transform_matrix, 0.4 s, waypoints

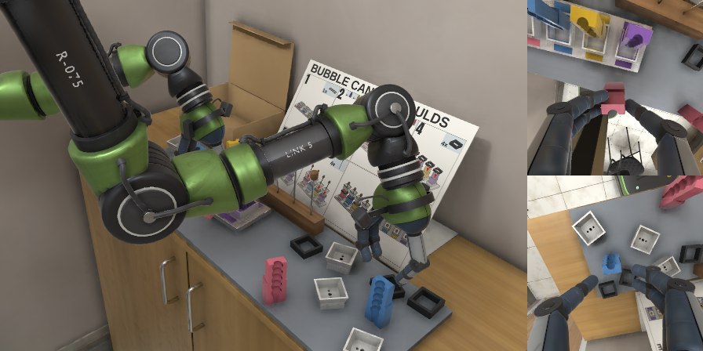R 458 -479 136, 0 4 -100, 27 96 4, 46, tips 0 -32 146, 12 31 147, -12 31 147. L 434 -103 139, 1 -1 -100, 7 -100 1, 24, tips 0 21 145, 12 -17 146, -12 -23 146. Base. Camera -136 -716 678, 65 54 -54, 65 -76 3
right matrix: -0.962 0.273 -0.001 0.458 0.273 0.961 0.038 -0.479 0.012 0.036 -0.999 0.136; gripper: 0.046; thumb: 0.000 -0.032 0.146; index: 0.012 0.031 0.147; middle: -0.012 0.031 0.147
left matrix: 0.998 0.066 0.008 0.434 0.066 -0.998 -0.006 -0.103 0.008 0.006 -1.000 0.139; gripper: 0.024; thumb: 0.000 0.021 0.145; index: 0.012 -0.017 0.146; middle: -0.012 -0.023 0.146
base: 0.000 0.000 0.000

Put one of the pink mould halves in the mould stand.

right matrix: -0.980 0.197 -0.007 0.455 0.197 0.980 0.002 -0.481 0.007 0.000 -1.000 0.135; gripper: 0.045
left matrix: 1.000 -0.029 -0.002 0.454 -0.029 -1.000 -0.002 0.025 -0.001 0.002 -1.000 0.155; gripper: 0.009; thumb: 0.000 0.018 0.144; index: 0.012 -0.018 0.146; middle: -0.012 -0.016 0.145
